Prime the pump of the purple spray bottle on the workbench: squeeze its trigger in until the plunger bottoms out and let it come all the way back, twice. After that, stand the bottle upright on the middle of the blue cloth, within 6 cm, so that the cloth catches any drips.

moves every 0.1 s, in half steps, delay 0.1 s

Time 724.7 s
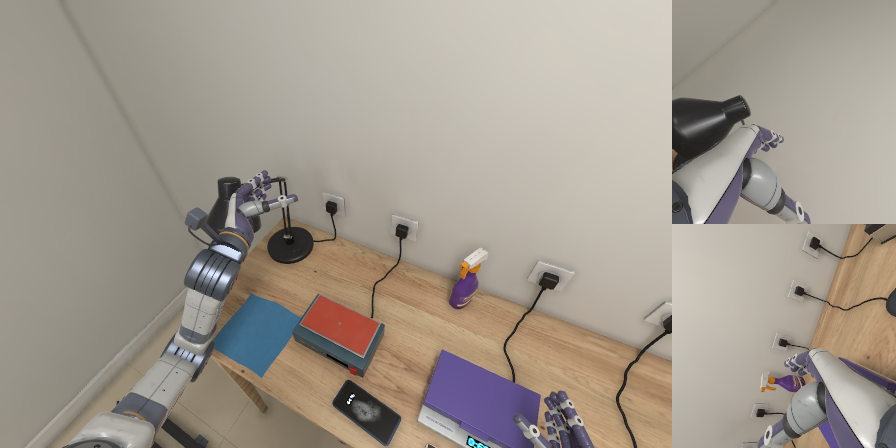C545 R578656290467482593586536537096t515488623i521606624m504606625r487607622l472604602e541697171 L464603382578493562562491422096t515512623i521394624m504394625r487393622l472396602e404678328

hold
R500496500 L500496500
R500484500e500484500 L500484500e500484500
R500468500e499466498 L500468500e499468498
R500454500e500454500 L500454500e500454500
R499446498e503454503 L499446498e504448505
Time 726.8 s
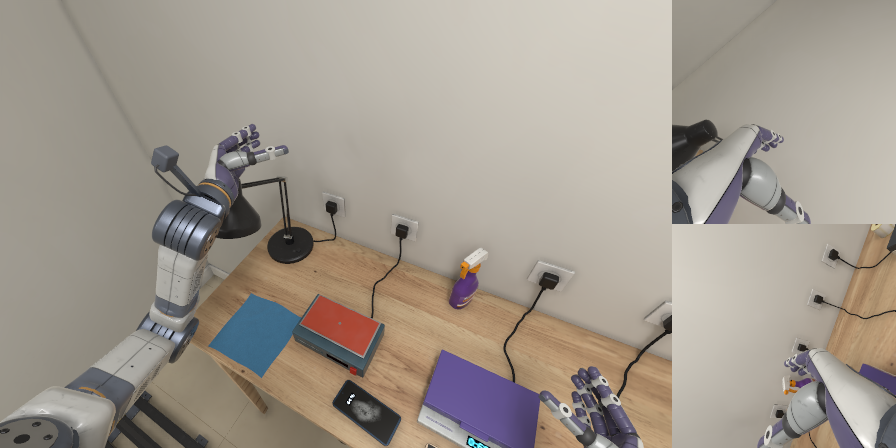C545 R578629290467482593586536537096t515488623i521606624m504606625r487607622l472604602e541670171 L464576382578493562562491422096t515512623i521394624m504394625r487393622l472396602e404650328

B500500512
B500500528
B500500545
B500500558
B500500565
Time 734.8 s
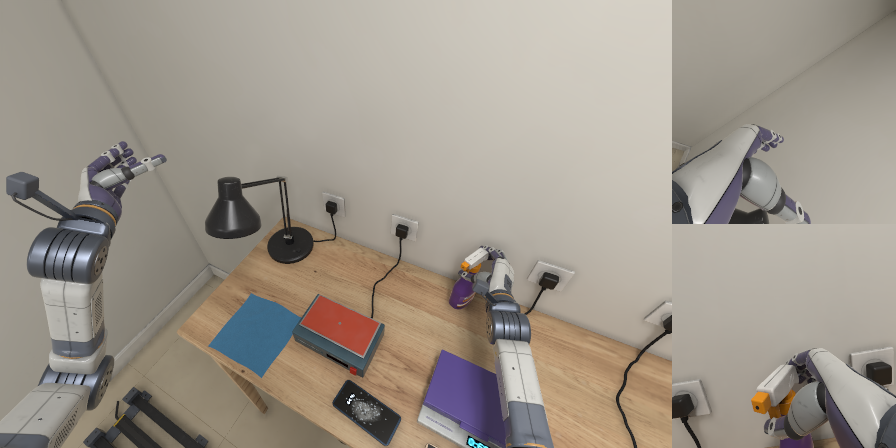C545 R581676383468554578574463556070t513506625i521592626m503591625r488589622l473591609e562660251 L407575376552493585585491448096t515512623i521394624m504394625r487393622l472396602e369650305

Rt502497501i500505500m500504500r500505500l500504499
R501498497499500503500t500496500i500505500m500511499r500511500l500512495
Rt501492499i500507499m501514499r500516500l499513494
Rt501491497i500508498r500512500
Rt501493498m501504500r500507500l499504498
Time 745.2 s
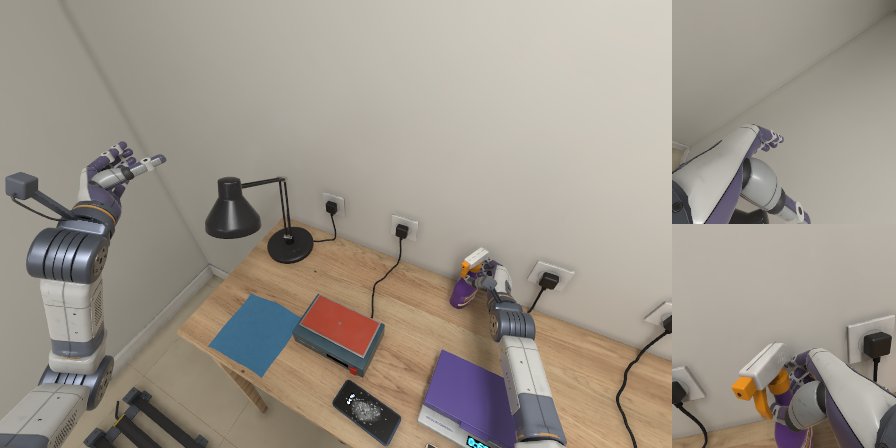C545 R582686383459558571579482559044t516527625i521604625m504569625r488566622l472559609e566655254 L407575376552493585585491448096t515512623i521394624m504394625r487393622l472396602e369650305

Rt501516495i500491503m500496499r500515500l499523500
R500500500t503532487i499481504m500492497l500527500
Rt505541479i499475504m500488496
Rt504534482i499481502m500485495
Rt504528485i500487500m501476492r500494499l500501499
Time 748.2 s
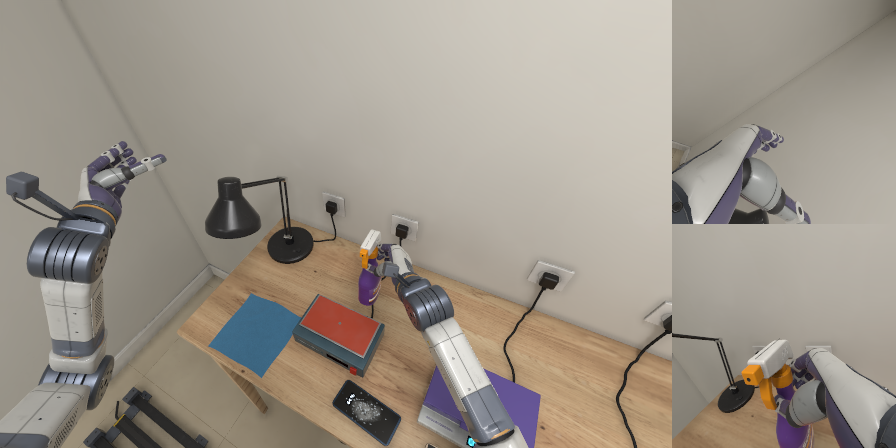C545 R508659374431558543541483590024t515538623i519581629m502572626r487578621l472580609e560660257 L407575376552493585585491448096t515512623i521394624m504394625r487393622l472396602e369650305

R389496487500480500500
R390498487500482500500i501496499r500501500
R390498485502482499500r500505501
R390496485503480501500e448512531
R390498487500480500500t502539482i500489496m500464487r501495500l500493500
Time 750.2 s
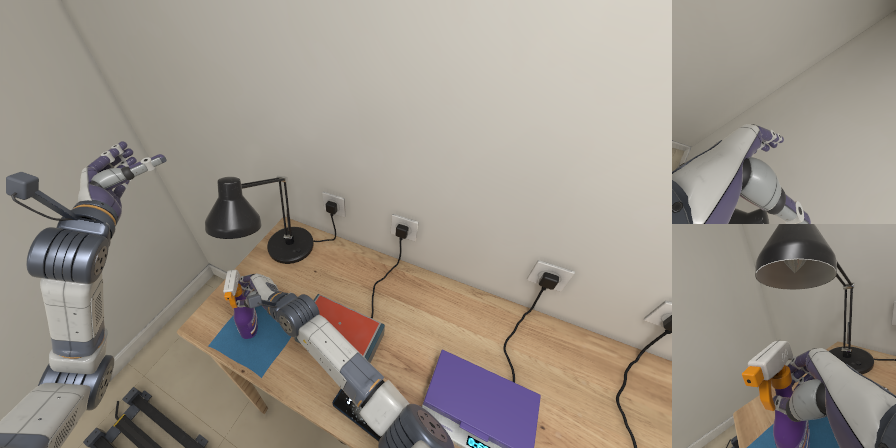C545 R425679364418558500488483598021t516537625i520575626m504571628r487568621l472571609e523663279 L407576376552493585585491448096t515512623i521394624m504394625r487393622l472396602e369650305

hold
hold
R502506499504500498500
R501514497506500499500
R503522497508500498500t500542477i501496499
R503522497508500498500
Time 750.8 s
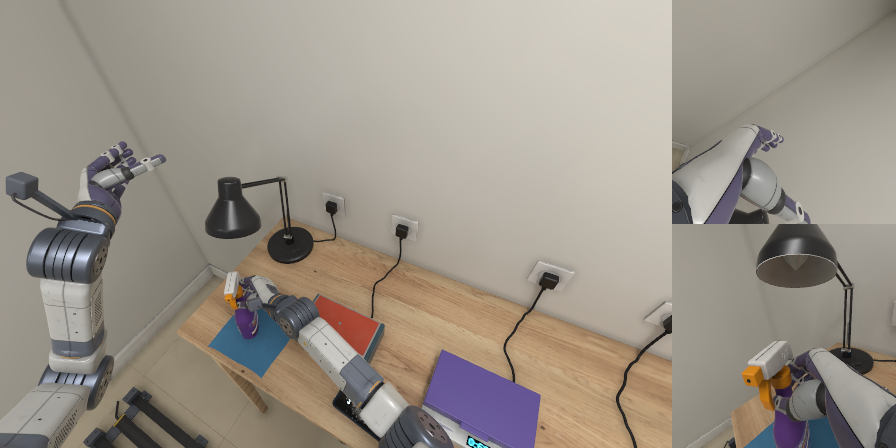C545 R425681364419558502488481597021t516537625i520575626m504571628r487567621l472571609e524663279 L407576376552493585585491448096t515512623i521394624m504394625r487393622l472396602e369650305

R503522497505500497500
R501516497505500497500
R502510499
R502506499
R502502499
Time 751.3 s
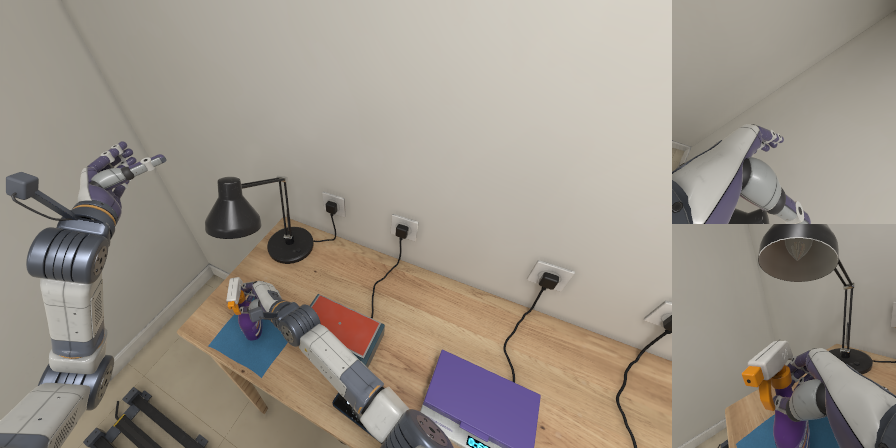C545 R425686363420560504488476596021t516537625i521575625m504571628r487568621l472571609e524664277 L407576376552493585585491448096t515512623i521394624m504394625r487393622l472396602e369650305

R502502499502500499500
hold
R500500500500500500500
hold
Rt491502497i500516500m500503500r500513500l502509500
Rt489482498i499519500m500518502r501518502l503511500
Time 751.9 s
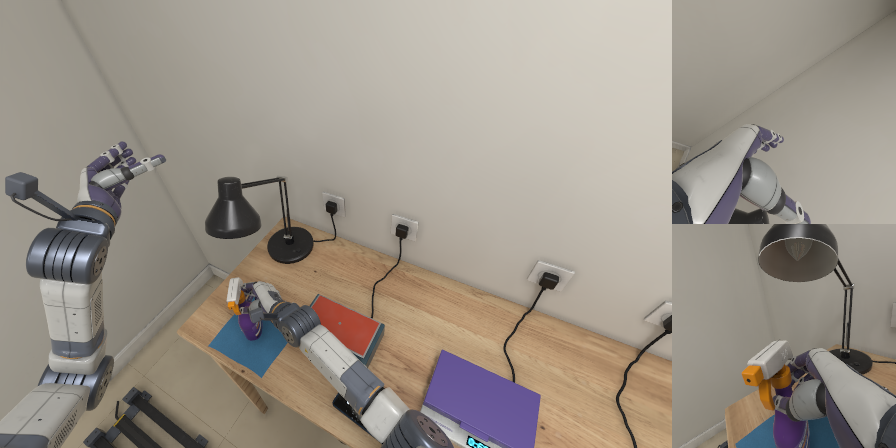C545 R426686363420560505488476596021t516537625i521575625m504571628r487568621l472571609e524664277 L407575376552493585585491448096t515512623i521394624m504394625r487393622l472396602e369650305

Rt490483498i498519499m501519502r502518502l503511499
Rt495479498i499519497m501519501r500518500l501508499
R500504500t497484498i500517496m500515498r499515498l500506500
Rt497494500i502512497m499507498r499511498
Rt498500501i502501500m499501499r499504499l499504500
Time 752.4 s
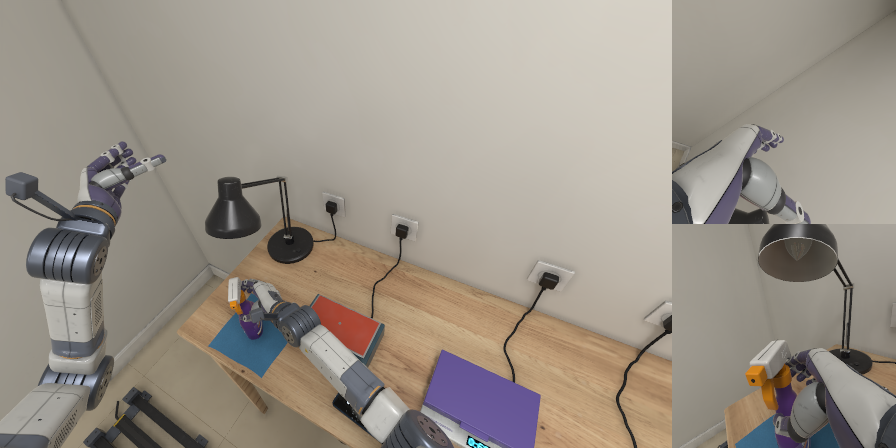C545 R426686363420560505488476596072t505515622i519606623m504597629r488595621l475586609e524664277 L407575376552493585585491448096t515512623i521394624m504394625r487393622l472396602e369650305

Rt499504501i501492503l499506499
Ri500487504l499506498
Ri500485503l499506498
Ri500483503l499506498
Rt500501500i500495501m500500499l499503499
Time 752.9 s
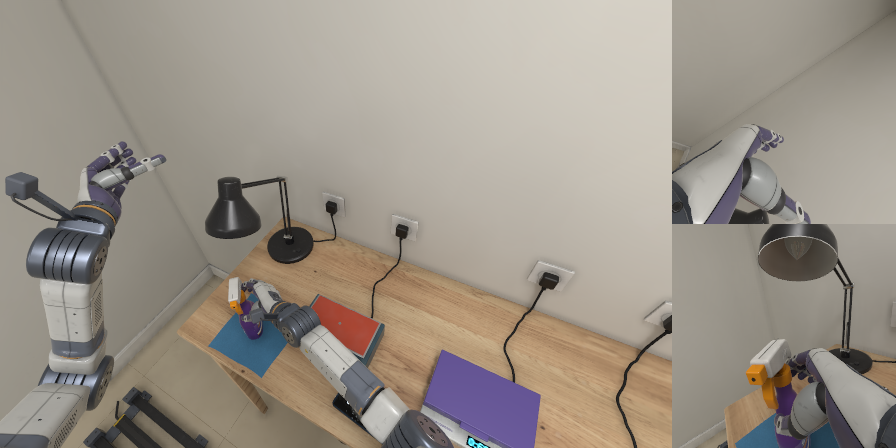C545 R426686363420560505488476596062t504517623i521593626m504596629r487597621l473594607e524664277 L407575376552493585585491448096t515512623i521394624m504394625r487393622l472396602e369650305

Rt500503500i500504499m500501498l499503499
R498500501500498500500t511484501i500505498m500497496r501496501l500497501
R498504505497492503500
R501508511494488507500e530442555
R505508515494488505500m500499500l500499501e528438555
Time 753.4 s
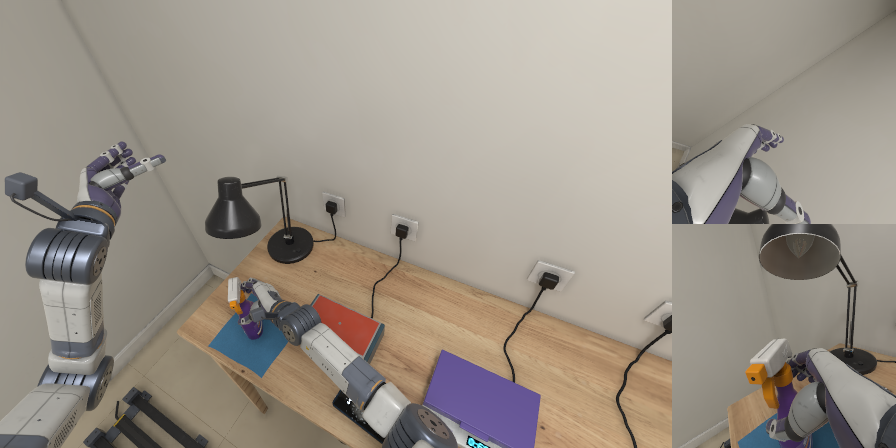C545 R425687364419558501485477596073t513505624i520592625m504593625r488594622l473594607e525663279 L407575376552493585585491448096t515512623i521394624m504394625r487393622l472396602e369650305

R506506513495492504500e516456539
R507504506e508478518
R510500502498498501500
R515498500
R522500501
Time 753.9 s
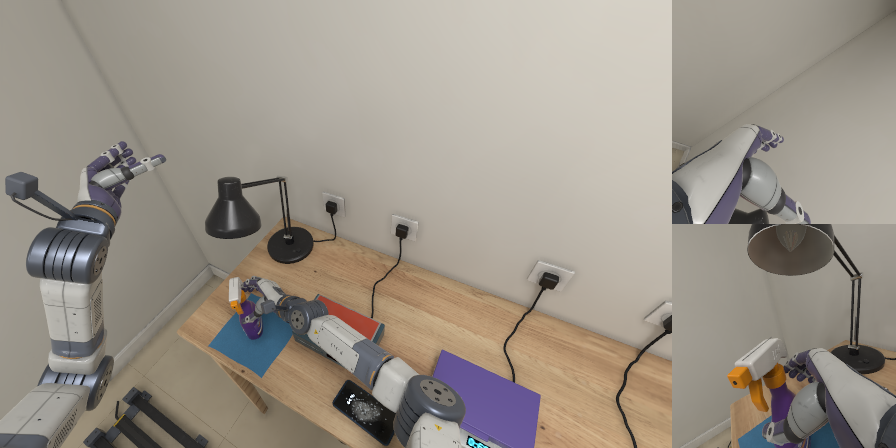C545 R427688366418556495480479596076t515502624i520592625m504592625r488593622l473594608e529653288 L407575376552493585585491448096t515512623i521394624m504394625r487393622l472396602e369650305

R532502503
R537500503
R529500500
R513498500
hold
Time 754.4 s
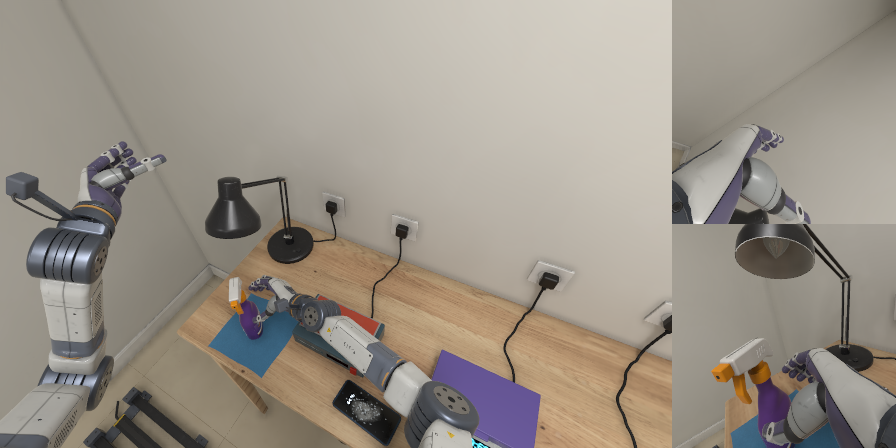C545 R434688366418556495480479596076t515502624i520592625m504592625r488593622l473594608e534654285 L407575376552493585585491448096t515512623i521394624m504394625r487393622l472396602e369650305

R498500501
hold
hold
R525498502e509510487
R547494502e517524470
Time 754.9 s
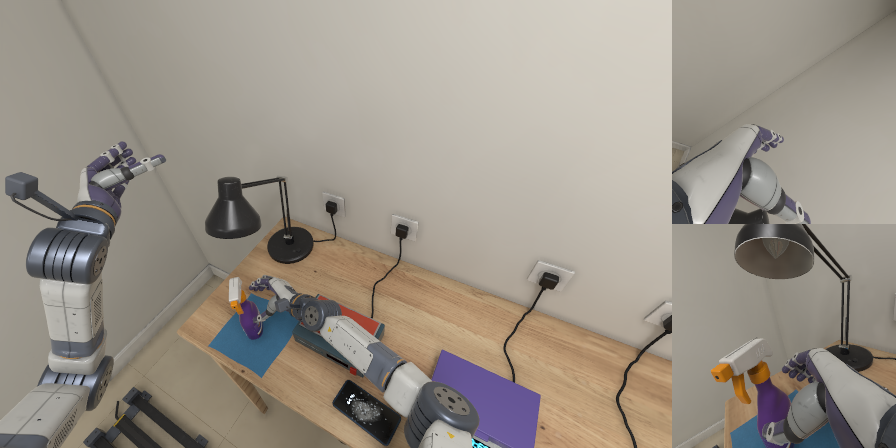C545 R435688366418556495480479596076t515502624i520592625m504592625r488593622l473594608e534654285 L407575376552493585585491448096t515512623i521394624m504394625r487393622l472396602e369650305

R570478503e535514471
R574460503
R571450505
R563450504
R549458502
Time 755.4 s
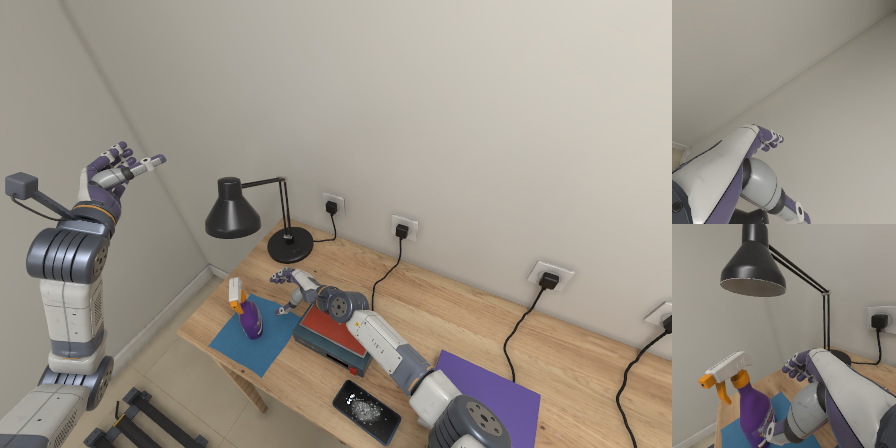C545 R452680367418556495480479596076t515502624i520592625m504592625r488593622l473594608e543654280 L407575376552493585585491448096t515512623i521394624m504394625r487393622l472396602e369650305

R538468502
R521482502
hold
hold
hold
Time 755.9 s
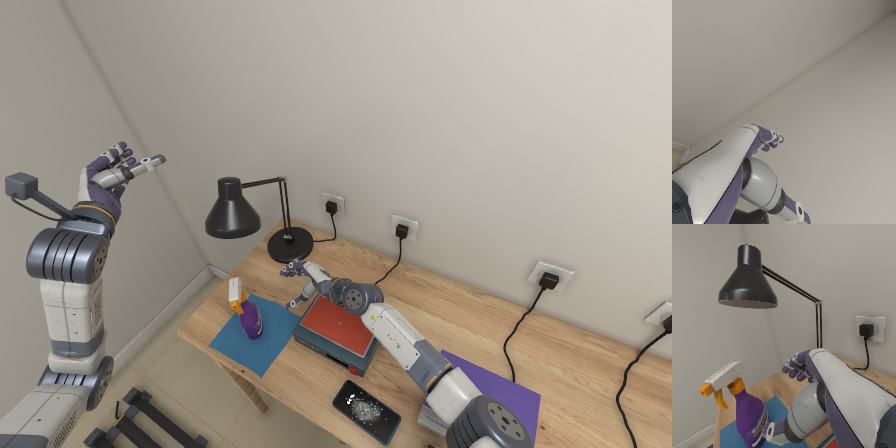C545 R458674367418556495480479596076t515502624i520592625m504592625r488593622l473594608e550651279 L407575376552493585585491448096t515512623i521394624m504394625r487393622l472396602e369650305

hold
hold
hold
hold
hold
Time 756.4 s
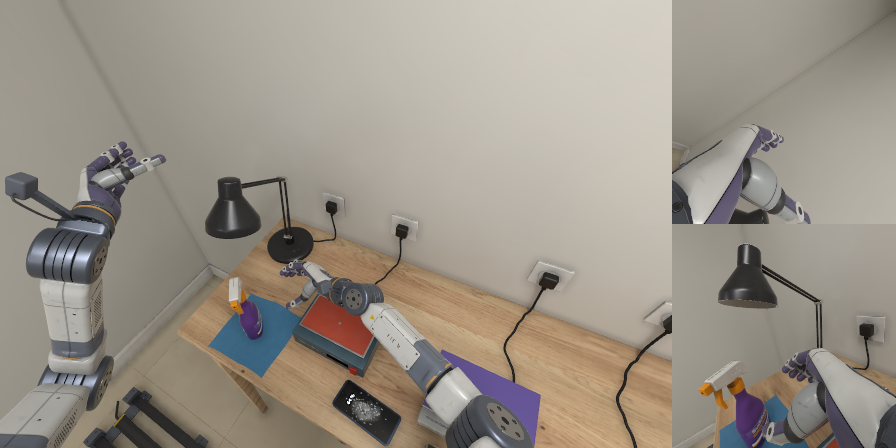C545 R458674367417556495480479596076t515502624i520592625m504592625r488593622l473594608e550651279 L407575376552493585585491448096t515512623i521394624m504394625r487393622l472396602e369650305

hold
hold
hold
hold
hold
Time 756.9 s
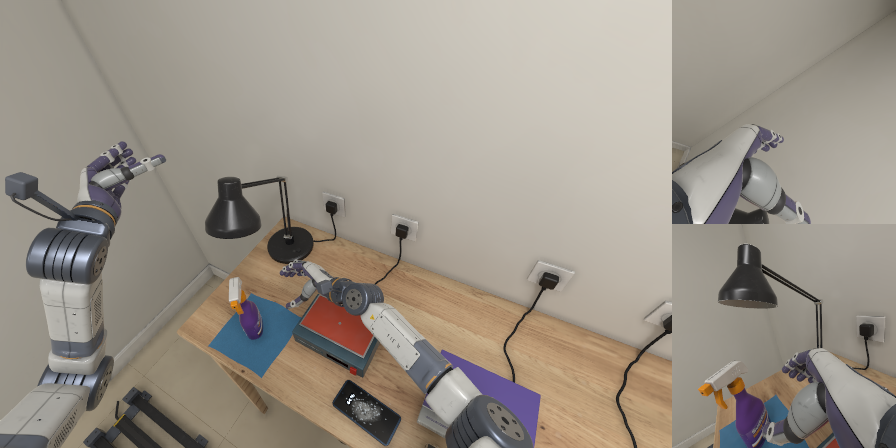C545 R458674367417556495480479596076t515502624i520592625m504592625r488593622l473594608e550651279 L407575376552493585585491448096t515512623i521394624m504394625r487393622l472396602e369650305

done
